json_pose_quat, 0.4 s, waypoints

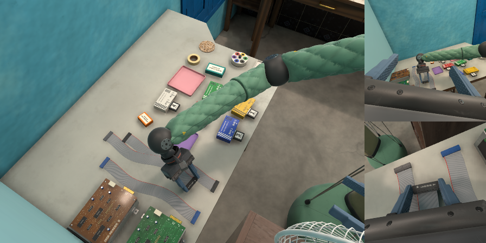R 794 -347 41, -29 54 -79, 88 47 -1, 54. L 570 -72 427, 44 -89 -7, -82 -38 -43, 110. Camera 940 -35 997, -19 -50 -85, -93 37 -1
{"right": {"position": [0.794, -0.347, 0.041], "rotation": [0.278, -0.489, -0.810, -0.164], "gripper": 0.054}, "left": {"position": [0.570, -0.072, 0.427], "rotation": [0.223, 0.523, -0.512, 0.643], "gripper": 0.110}}

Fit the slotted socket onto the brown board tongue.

{"right": {"position": [0.849, -0.378, 0.063], "rotation": [0.235, -0.655, -0.683, -0.221], "gripper": 0.044}, "left": {"rotation": [0.223, 0.523, -0.512, 0.644]}}
